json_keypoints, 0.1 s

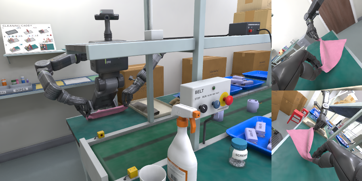R 473 -368 53, 5 25 -97, 20 95 25, 0, tips 15 39 126, 25 51 126, 7 50 126, -10 43 56, -22 42 51. L 471 -107 53, 5 -24 -97, -20 95 -25, 0, tips 18 -36 123, 23 -50 124, 7 -45 125, -10 -43 56, -22 -42 51. Base. Camera 1482 -620 461, -83 49 -27, 51 86 -5
{"right": {"points": [467.0, -397.5, 169.2, 471.0, -377.3, 50.6, 475.0, -358.3, 55.6], "thumb": [14.6, 38.6, 125.5], "index": [24.6, 50.7, 125.8], "middle": [7.0, 50.3, 125.8], "ring": [-9.9, 43.5, 55.7], "little": [-21.7, 41.6, 51.1]}, "left": {"points": [465.3, -77.6, 169.0, 469.3, -97.4, 50.3, 473.3, -116.3, 55.2], "thumb": [17.6, -36.3, 123.4], "index": [23.4, -50.4, 124.4], "middle": [7.2, -45.2, 124.9], "ring": [-10.3, -42.7, 55.9], "little": [-21.8, -42.0, 51.0]}, "base": [0.0, 0.0, 0.000]}

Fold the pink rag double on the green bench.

{"right": {"points": [489.3, -395.6, 161.4, 493.1, -377.6, 42.4, 497.1, -358.6, 47.1], "thumb": [16.7, 60.4, 117.5], "index": [21.2, 40.6, 121.8], "middle": [5.5, 41.3, 121.4], "ring": [-10.0, 43.7, 55.5], "little": [-21.3, 41.4, 51.3]}, "left": {"points": [487.8, -79.9, 162.4, 491.8, -97.4, 43.4, 495.9, -116.5, 48.0], "thumb": [16.5, -49.1, 119.0], "index": [21.9, -44.8, 122.1], "middle": [5.2, -38.6, 121.2], "ring": [-10.6, -43.0, 55.8], "little": [-21.4, -42.0, 51.0]}}
